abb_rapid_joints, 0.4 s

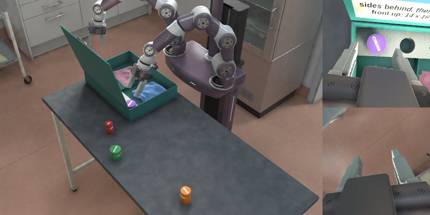R joints 48 15 27 81 7 46 -118, 386 -521 127, 20 -9 -98, 89 -40 22, 60. L joints -32 4 32 94 -29 27 50, 476 -16 140, 48 -4 -87, -10 -100 0, 70. Torso joints 612. Base. Camera 1283 1209 1317, -47 -58 -66, -78 63 0
T_ROB_R: MoveAbsJ [48.0,15.1,26.7,81.1,7.0,45.7,-117.9], vmax, fine, tool0;
T_ROB_R: g_MoveTo 60.4;
T_ROB_L: MoveAbsJ [-32.2,4.1,31.7,94.0,-29.4,26.7,50.3], vmax, fine, tool0;
T_ROB_L: g_MoveTo 70.0;
Set_torso [612.3];
Set_base [0.0,0.0,0.0];

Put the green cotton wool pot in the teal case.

T_ROB_R: MoveAbsJ [48.0,15.1,26.8,81.1,7.0,45.6,-117.9], vmax, fine, tool0;
T_ROB_L: MoveAbsJ [-32.2,3.8,31.2,94.3,-28.4,27.3,49.4], vmax, fine, tool0;
Set_base [0.2,0.2,0.0];
